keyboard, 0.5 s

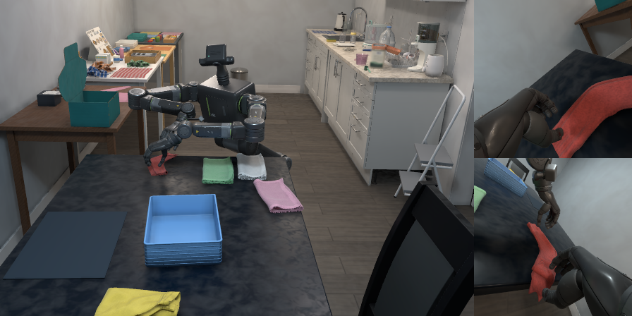R -309 836 2216, -17 95 -27, -51 -32 -80, 40, tips 15 20 124, 21 74 125, 4 74 125, -13 75 122, -28 77 109. L -355 824 1982, -21 98 0, 98 21 2, 30, tips 15 -24 125, 21 -69 125, 4 -69 125, -12 -69 122, -28 -71 109. Base. Camera 1632, 1 37 93, 100 -2 0

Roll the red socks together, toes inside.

R> d4 f5 w2 k1 z5 thumb 0 -4 0 index 0 2 0 middle 0 2 0 ring 0 3 0 little 0 4 0 L> d1 r1 x1 thumb 0 -1 -1
